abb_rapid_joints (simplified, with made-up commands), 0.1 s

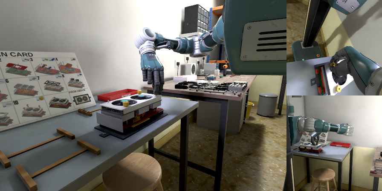R joints 71 60 -74 123 116 -81 -69, 329 -110 105, -1 0 -100, -64 77 1, 10, tips 15 34 124, 23 57 125, 6 60 125, -10 43 56, -22 42 51. Torso joints 593. Base. Camera 99 415 213, 47 -86 -22, -88 -47 -3
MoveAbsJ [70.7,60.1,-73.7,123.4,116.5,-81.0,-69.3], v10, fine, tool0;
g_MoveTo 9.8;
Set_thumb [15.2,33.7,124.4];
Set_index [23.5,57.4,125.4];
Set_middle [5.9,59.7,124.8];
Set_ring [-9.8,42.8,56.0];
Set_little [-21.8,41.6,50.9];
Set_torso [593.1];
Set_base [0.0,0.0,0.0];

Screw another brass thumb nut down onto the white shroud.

MoveAbsJ [70.1,60.0,-74.0,123.2,115.8,-80.6,-69.6], v30, fine, tool0;
g_MoveTo 0.0;
Set_thumb [16.2,41.9,122.2];
Set_index [22.6,53.2,123.6];
Set_middle [5.9,55.7,123.0];
Set_ring [-9.9,43.0,56.0];
Set_little [-21.1,40.8,51.5];
Set_base [0.1,0.0,0.0];
